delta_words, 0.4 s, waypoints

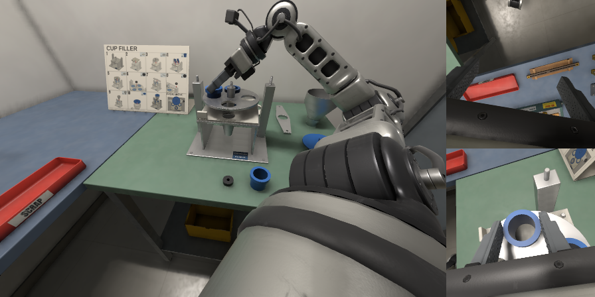R -26 136 453, -73 67 14, 19 0 98, 50. L -308 -17 -75, 0 100 0, -62 0 -78, 110. Base. Head -51 40. Camera 340, 0 64 77, 100 0 0

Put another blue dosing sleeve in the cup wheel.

R down 17 near 1 tipaway 0 close 10 L right 0 B500500500
